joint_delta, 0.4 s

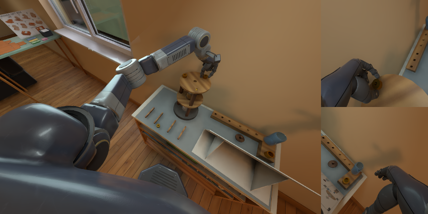R joints 86 57 -37 83 61 -96 -30, 392 -572 300, 0 0 -100, 100 0 0, 96, tips 15 -12 123, 21 106 124, 4 106 125, -13 107 122, -28 104 102. L joints 8 84 -66 51 72 -67 -4, 662 -17 323, 0 0 -100, -74 68 0, 14, tips 5 -26 125, 25 -66 126, 6 -45 69, -10 -42 62, -22 -41 56. Torso joints 653. Base. Head 23 55. Camera 101 26 723, 53 23 -82, 39 -92 0

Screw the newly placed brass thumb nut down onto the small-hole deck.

L500500500500500500500486t511491498i491509498m500500500r500500500l500500500 B500500500
